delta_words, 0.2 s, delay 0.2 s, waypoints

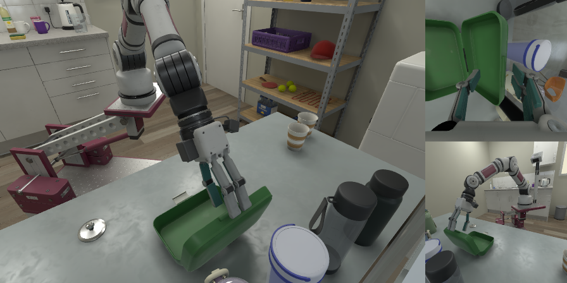R 22 338 291, 34 84 -43, 51 -55 -66, 64. Camera 1264, -1 57 82, 100 1 0

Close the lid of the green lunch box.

R right 19 down 50 near 24 tipaway 0
